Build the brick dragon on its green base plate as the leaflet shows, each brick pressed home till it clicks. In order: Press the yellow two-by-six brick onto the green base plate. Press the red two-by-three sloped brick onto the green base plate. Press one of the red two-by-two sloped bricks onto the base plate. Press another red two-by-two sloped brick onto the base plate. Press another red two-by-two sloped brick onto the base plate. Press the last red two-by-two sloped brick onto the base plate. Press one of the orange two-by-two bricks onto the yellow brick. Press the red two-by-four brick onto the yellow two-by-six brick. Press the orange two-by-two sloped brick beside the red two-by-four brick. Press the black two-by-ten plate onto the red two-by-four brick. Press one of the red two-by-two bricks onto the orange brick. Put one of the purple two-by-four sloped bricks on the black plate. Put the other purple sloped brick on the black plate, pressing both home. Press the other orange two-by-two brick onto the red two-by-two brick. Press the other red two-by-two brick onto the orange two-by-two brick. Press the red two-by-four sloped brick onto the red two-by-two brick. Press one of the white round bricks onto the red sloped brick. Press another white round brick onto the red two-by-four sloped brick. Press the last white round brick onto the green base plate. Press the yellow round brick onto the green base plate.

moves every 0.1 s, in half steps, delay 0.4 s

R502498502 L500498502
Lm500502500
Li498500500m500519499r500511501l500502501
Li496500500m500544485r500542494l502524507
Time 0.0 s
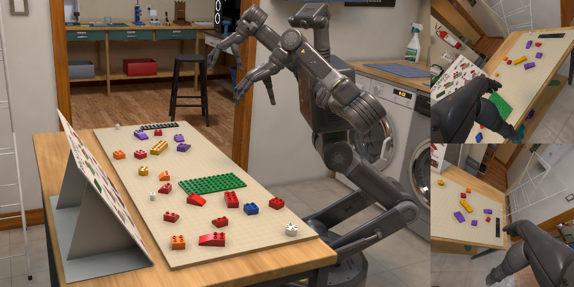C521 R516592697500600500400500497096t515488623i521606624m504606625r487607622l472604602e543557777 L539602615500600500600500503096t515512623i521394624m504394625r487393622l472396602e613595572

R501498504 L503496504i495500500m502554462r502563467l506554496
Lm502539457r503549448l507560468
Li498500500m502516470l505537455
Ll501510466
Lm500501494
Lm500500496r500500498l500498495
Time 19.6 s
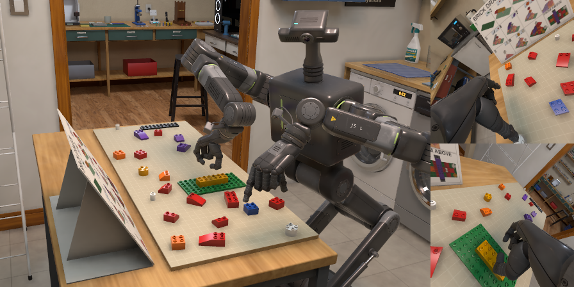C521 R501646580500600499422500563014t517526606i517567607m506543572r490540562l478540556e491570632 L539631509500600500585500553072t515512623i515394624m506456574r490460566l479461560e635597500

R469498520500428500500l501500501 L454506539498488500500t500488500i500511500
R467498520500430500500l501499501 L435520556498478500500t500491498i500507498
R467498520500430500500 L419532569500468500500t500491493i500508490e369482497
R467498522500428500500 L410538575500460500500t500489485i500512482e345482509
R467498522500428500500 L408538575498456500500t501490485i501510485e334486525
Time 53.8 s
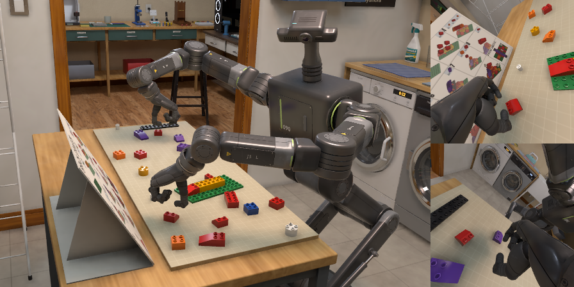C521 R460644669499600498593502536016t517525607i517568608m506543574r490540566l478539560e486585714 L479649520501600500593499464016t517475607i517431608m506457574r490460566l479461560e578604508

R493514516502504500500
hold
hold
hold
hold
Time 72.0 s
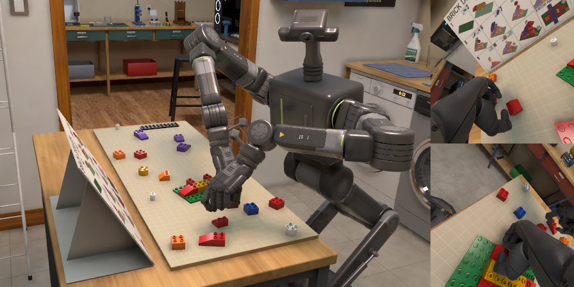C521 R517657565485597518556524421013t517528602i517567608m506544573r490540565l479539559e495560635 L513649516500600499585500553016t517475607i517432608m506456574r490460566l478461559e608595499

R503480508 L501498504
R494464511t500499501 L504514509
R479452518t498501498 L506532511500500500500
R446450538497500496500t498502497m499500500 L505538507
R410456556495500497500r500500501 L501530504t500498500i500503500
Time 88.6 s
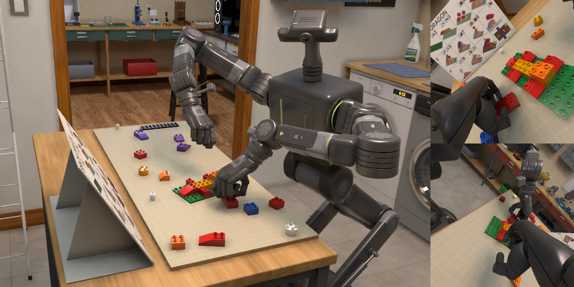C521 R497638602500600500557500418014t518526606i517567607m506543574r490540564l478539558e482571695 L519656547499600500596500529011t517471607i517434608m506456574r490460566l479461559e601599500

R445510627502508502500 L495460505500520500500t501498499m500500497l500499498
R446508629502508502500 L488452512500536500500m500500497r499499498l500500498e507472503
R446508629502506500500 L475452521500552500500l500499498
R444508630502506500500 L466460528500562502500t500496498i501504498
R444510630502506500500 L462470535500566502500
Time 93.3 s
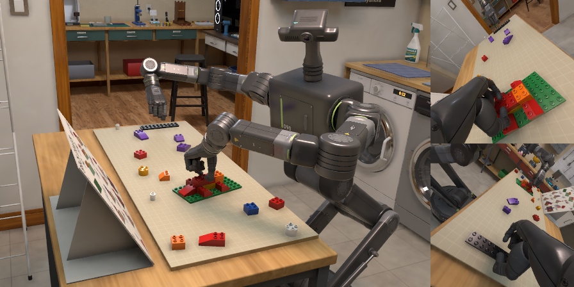C521 R452652708500600500542500409014t518526606i517567607m506543574r490540566l479539560e511613742 L500650566499600501559501419008t518469605i518437607m507455563r490457556l478459551e580604507

L504496499498500498500t500501500i500499500
L504494499t500502500
L504488499t500503500i500498500
L502478502t500500499i500499500
L493466507500504500500t499503500i499497500m500501505r500501502l500501501
L480460514500510500500i499496501m500501506r500502506l500502505
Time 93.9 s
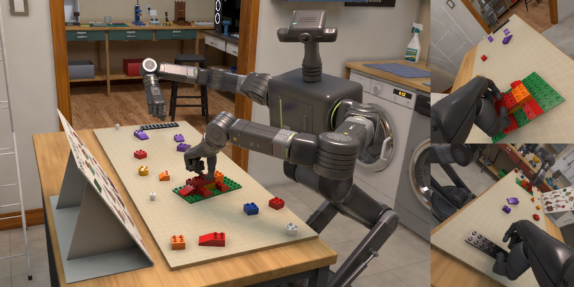C521 R451652708500600500542500409014t518526606i517567607m506543574r490540566l479539560e511614742 L500650566501600500558500419009t518470606i518437607m507455563r490457556l478459551e580603507

L449472533500522500500m500500506r500500505l500501504
L420488551500532500500t500501501m500500506r500501503e400502568
L403504562500540500500m500500505r500500502l501500502e384510592
R502498500 L405510561500542502500r500500502e389512605
L420516555500536502500m500500502r500500502l500500502
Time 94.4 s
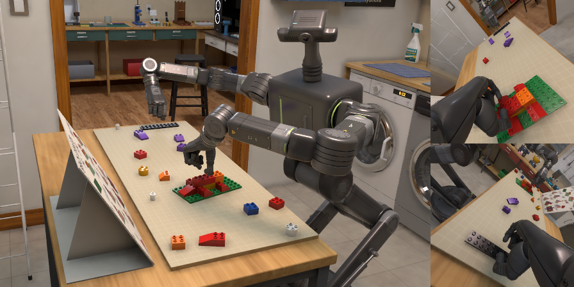C521 R451652708500600500542500409014t518526606i517567607m506543574r490540566l479539560e512614742 L498644567501600500556500417014t517473606i517433607m507456567r490459559l478460553e577601508

L435518544500526502500r500500502l500500502
L458518526500514502500
L476518514498508502500r500500502
L492512503r500501501l500500501
Lr500501501
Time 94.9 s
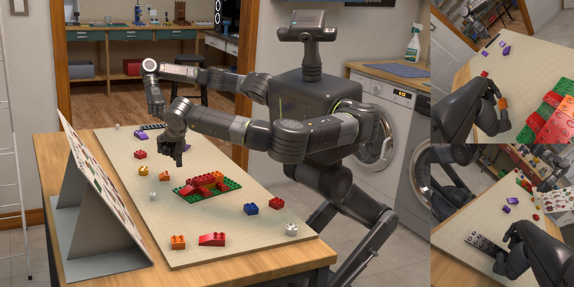C521 R451652708500600500542500409014t518526606i517567607m506543574r490540566l479539560e512613742 L477645581501600500528500404015t517474607i517432608m507456574r490459564l479460557e552604530

hold
L502498500l501501500
hold
hold
L504516499502498500500
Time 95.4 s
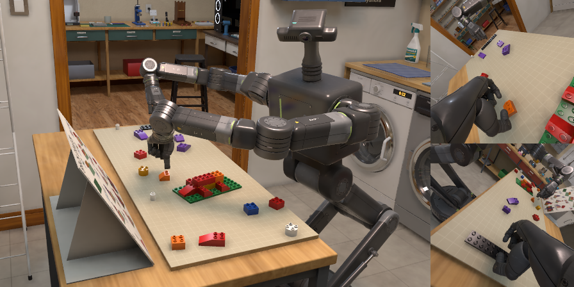C521 R451652708500600500542500409014t518526606i517567607m506543574r490540566l479539560e512614742 L470649585500600500521500402015t517474607i517432608m507456574r490460566l478460559e546606539

L504534497
L504538497
L502528500t500497500i500503500
L502514500t501495500i501505500
L504506499i501505500
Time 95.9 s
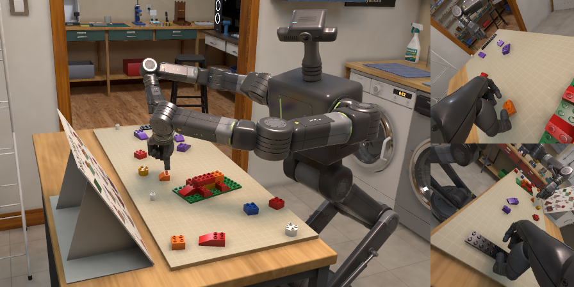C521 R451652708500600500542500409014t518526606i517567607m506543574r490540566l479539560e512613742 L470651585500600500522500402015t517474607i517432608m507456574r490460566l479461559e546606539

Li500501500
Lt500500499i500502499
Lt500499498i500504498m500500498r500499498l500499498
Lm500500497r500500497
L502496500t501497499i501505499m500500497r500500497l500500498
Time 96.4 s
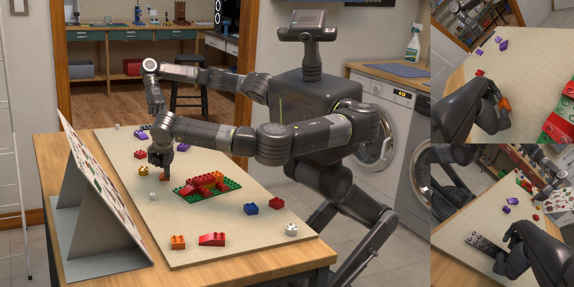C521 R451652708500600500542500409014t518526606i517567607m506543574r490540566l479539560e512613742 L470656584500600500522500402011t517471607i518435608m507456574r490460566l479461559e546610539

L504492499m500500497r500500497l500500498
L504484497500498500500t500497499m500500497
L509472492500496500500l500499498
L520458478500488500500t500495498i501506498m500500498r500499498l500499498e520474466
L534452462500480500500e537468443
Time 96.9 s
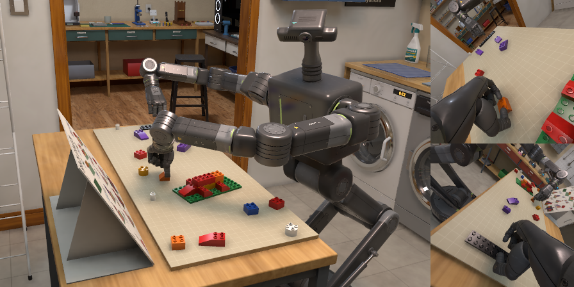C521 R451652708500600500542500409014t518526606i517567607m506543574r490540566l479539560e512614742 L470656585500600500522500402010t518471606i518436608m507456571r490460563l479461557e546610539

L548456441500472500500t500493498i501508497m500500497r499499498l500499498e557470423
L558462429500464500500t500492497i501508496r499499498e576476413
L564468424500462500500e583478416
L562472428500464500500t501491496i502509496m500499498r500499498l500500498e583480428
L556488435502470500500e575488442
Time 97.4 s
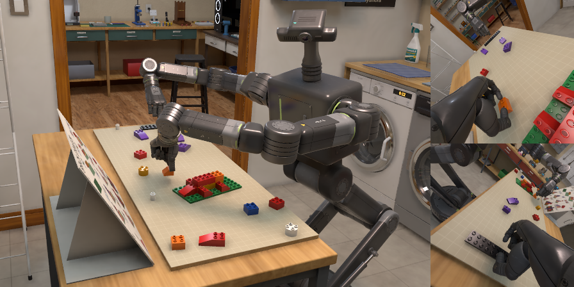C521 R451652708500600500542500409014t518526606i517567607m506543574r490540566l479539560e512614742 L475648579501600500531500405010t518471607i518436608m507456568r490459560l478459554e550606532

L544504448500478500500
L529518466500486498500m500500499r500499498l500499499
L514520485
L506514497
hold
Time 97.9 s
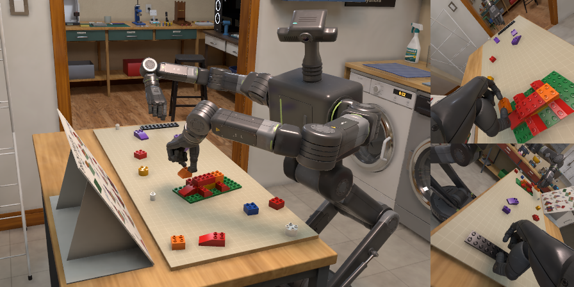C521 R452652708500600500542500409014t518526606i517567607m506543574r490540566l479539560e512614742 L489643562500600501557501418011t517471607i518436608m507455564r490458557l478459551e570601513

hold
hold
L504504501502494500500
L506512501506490499500
L506512501
L504506499
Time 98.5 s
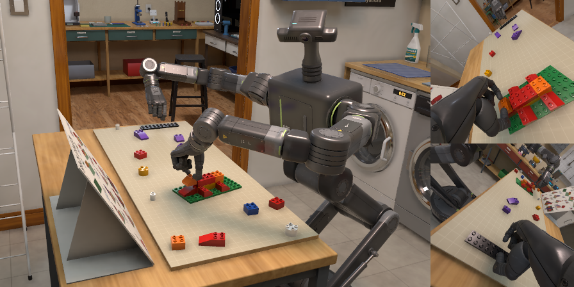C521 R451652708500600500542500409014t518526606i517567607m506543574r490540566l479539560e512614742 L491646559501600500561500420011t517471607i518436608m507455563r490457556l478458551e575602509

L504500501
L506500501
L505500503
hold
L500500500
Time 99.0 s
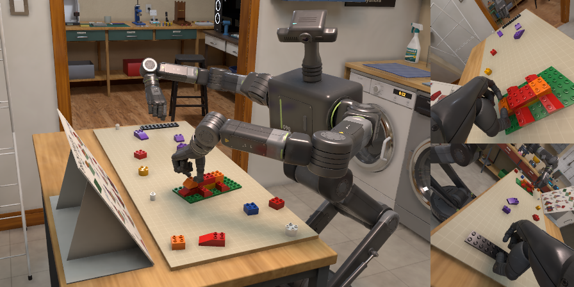C521 R451652708500600500542500409014t518526606i517567607m506543574r490540566l479539560e512614742 L492648559501600503564501423011t517471607i518436608m507455563r490457556l478458551e576604509

L500500498
hold
L502504500
L502508502498500502500
L504514501496500503500
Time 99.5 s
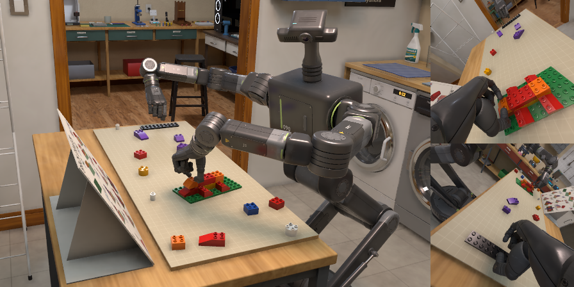C521 R451652708500600500542500409014t518526606i517567607m506543574r490540566l479539560e512614742 L492649560501600503564501423011t517471607i518436608m507455563r490457556l478458551e576604509

L504516501496500503500
L502518502496500501500
L502518502
L502518502
hold
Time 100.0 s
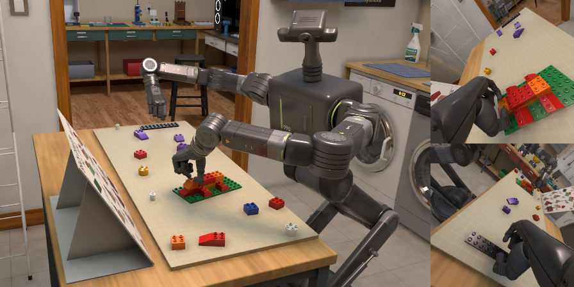C521 R452652708500600500542500409014t518526606i517567607m506543574r490540566l479539560e511614742 L492649559500600502564501423011t517471607i518436608m507455563r490457556l478458551e576604509

hold
L502508502t500495499i500505499
L502498502t500499500i500501500
L502496500t500501500i500499500
R502500500 L502494500t500502500i500498500
R500516500 L504488499t500503500i500497500
R498534500 L506478499t500501500i500497500m500501502r500501502l500501501
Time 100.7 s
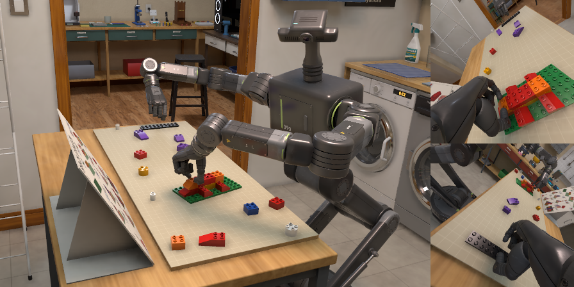C521 R452652708500600500542500409014t518526606i517567607m506543574r490540566l479539560e511614742 L492650560499600500564501423011t517472606i518436607m507455563r490457556l478458551e576604509

R500538500 L512466498m500501506r500502504l500501503
R502528500t500503500i500498500 L525460493i499499500m500502507r500503505l500501504e523476490
R502514500t500505500i500496501 L562464485500498500500m500500506r500501506l501502506e556478474
R502504500i500496501 L601476474m500500505e589484462
Rt500503500i501496500 L623490470500496500500r500500504l501500502e612496458
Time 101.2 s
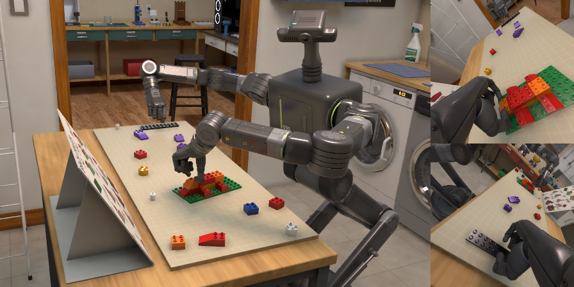C521 R451655708500600500542500409014t518526606i517567607m506543574r490540566l479539560e511614742 L492648560500600500564500423015t517474607i518433608m507456564r490457556l478458551e576603509

R504500501500502500500t500498500i501495500 L629502469l500500502e622502464
R502498500i500495500 L629510469500496500500r500500502
Rt501500499i499500500 L629512469502496500500r500500501
R502496502t500504499i500499499m500500499r500500499l500500499 L627514469502496500500m500500501
R502492500t501507498i501497498m500500497r500500497l501500497 L625514470l501500501
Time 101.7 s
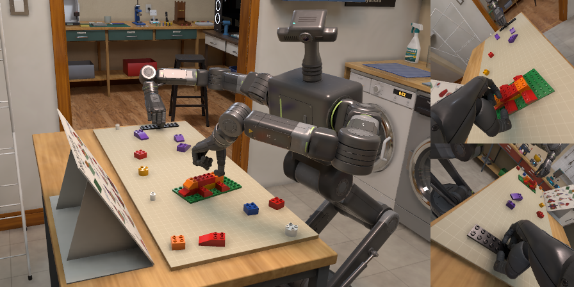C521 R451659708500600500542500409008t517530607i518563608m506543574r490540566l479539560e512613742 L509641555499600500565500424014t517474607i517433608m507457573r490459564l478460558e592599502

R504480497500498500500t500503499i500498499 L609516475500498498500
R504468489500496500500m500500497r500500497l501500497 L588520480
R512456467500490500500m500500497r500500497 L554522486
R520446442500484500500i501496498m500500497l500500498 L529522491
R530446416500476500500m500500497r500500497l500501498 L511514494
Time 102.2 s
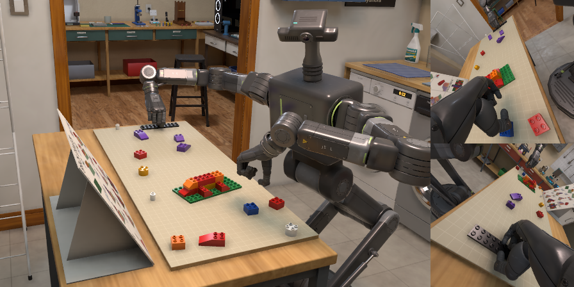C521 R451659708500600500541500409008t517530607i518562608m506544573r490540565l479539558e512613742 L539644548498600500568501426014t517474607i517433608m507457574r490460566l478461559e626603498

R536454396500470500500
R539466389500466500500m500501498r499501498l500501499 L502500498
R541474387500464500500t500502498m500501498l500501499
R539480387500462500500t500503498i501495497m500501498r500501498l500501498
R539486389500460500500t500504498i501494497m500500498r500501498
